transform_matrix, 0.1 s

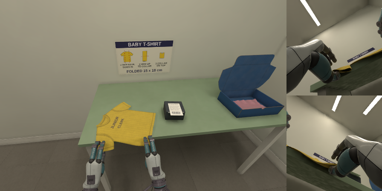R 631 -63 792, 99 10 -4, 4 0 100, 29, tips 22 32 154, 30 80 155, 6 83 154. L 624 172 789, 100 -8 -4, -4 1 -100, 36, tips 22 -28 153, 30 -86 154, 6 -83 154. Base. Head -5 35. Camera 232 -8 1381, 82 -7 -57, -9 -100 0
right matrix: -0.103 0.039 0.994 0.631 0.995 0.002 0.103 -0.063 0.002 0.999 -0.039 0.792; gripper: 0.029; thumb: 0.022 0.032 0.154; index: 0.030 0.080 0.155; middle: 0.006 0.083 0.154
left matrix: -0.081 -0.037 0.996 0.624 -0.997 0.010 -0.080 0.172 -0.007 -0.999 -0.038 0.789; gripper: 0.036; thumb: 0.022 -0.028 0.153; index: 0.030 -0.086 0.154; middle: 0.006 -0.083 0.154
base: 0.000 0.000 0.000
head: -0.088 0.609

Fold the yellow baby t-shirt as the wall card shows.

right gripper: 0.020; thumb: 0.022 0.037 0.154; index: 0.030 0.074 0.155; middle: 0.006 0.078 0.154
left gripper: 0.030; thumb: 0.021 -0.031 0.153; index: 0.030 -0.083 0.154; middle: 0.006 -0.078 0.154
base: 0.000 0.000 -0.001
